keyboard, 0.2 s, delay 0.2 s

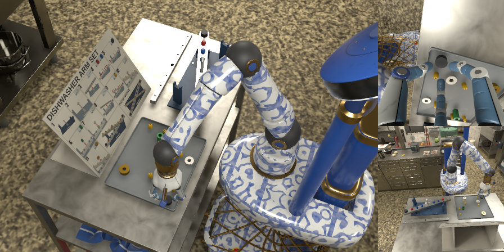R -30 1304 626, 1 100 -1, -81 1 59, 37, tips 0 -26 147, 23 13 147, -23 13 146. Base. Camera 1360, 2 83 56, 100 -3 0

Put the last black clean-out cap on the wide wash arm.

> a1 f13 z5
